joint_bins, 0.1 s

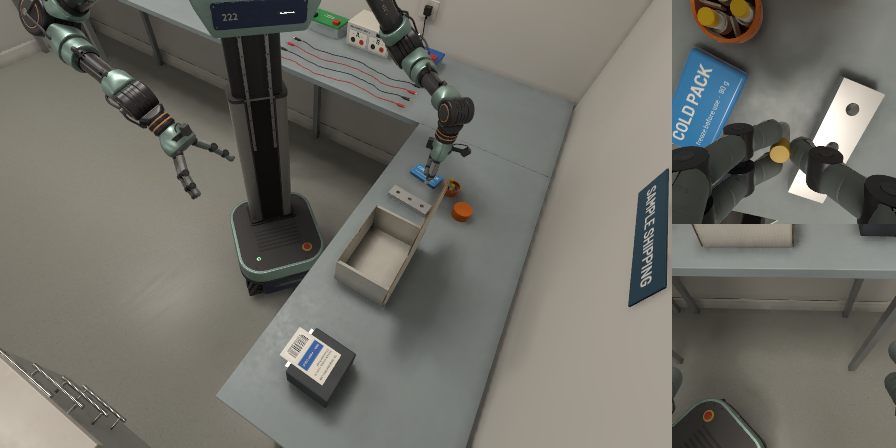R joints -46 50 137 47 -33 71, 328 -200 190, 53 53 -67, 71 -71 0, 126, tips 0 -75 146, 12 74 147, -12 74 147. L joints -2 39 96 38 -93 146, 410 436 99, 0 0 -100, 79 -61 0, 3, tips 0 11 146, 12 -9 147, -12 -8 147. Torso joints 881. Base. Camera 1029 -156 882, -53 25 -81, 33 94 7

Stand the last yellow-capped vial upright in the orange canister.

128 128 128 128 128 128 255 128 128 128 128 128 128 128 128 128 134 134 112 134 134 117 1 128 128 128 128 128 128 128 128 128 128 128 128 128
